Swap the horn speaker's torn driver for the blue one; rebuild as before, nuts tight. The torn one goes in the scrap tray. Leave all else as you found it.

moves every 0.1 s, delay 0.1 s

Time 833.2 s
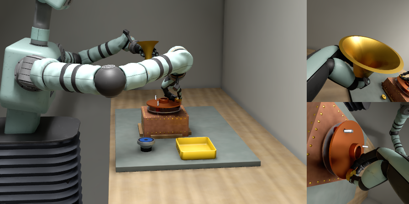C515 R520595640545580541423511562011t511528603i521551604m507552605e468563559 L492571744509531405400501490028t513481604i520442605m505440605e397586791

Rt504519493i498494498m498492496
R501502497t502497501i500506501m499504500
R501501497t502489502i499511501m499509501
R501500498t503486502i500511501m499510501
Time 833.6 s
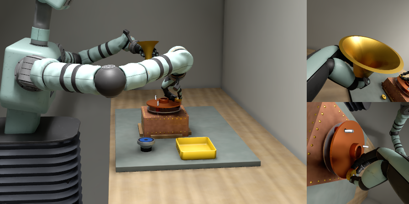C515 R520595639545579541422512562016t510528603i521555605m506557605e468563559 L493571744509531405400500490028t513481604i520442605m505440605e397586791

R500499499t504484501i499510500m499508500
R498498500t502492500i499508500m499503500
R498497500t500499500i500507500
R498495500t499502500m500499500
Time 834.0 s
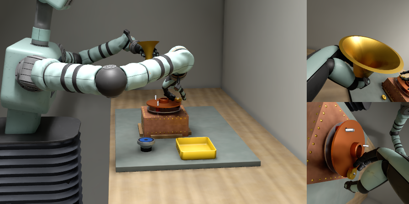C515 R521595639545579541422512562038t513514604i519565605m505563605e468563559 L493571744509531405400500490028t513481604i520442605m505440605e397586791

R498494499i501501500m500499500
R499494499i500497500
R499494499t500501500i500496500
hold
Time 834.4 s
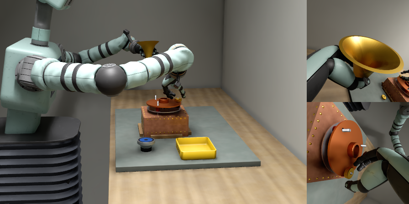C515 R521593639545579541422512562035t513516604i520564605m505563605e468562559 L493571744509531405400500490028t513481604i520442605m505440605e397586791

hold
hold
R501501501491501511500
R502503502481502522500
R503504504478503526500
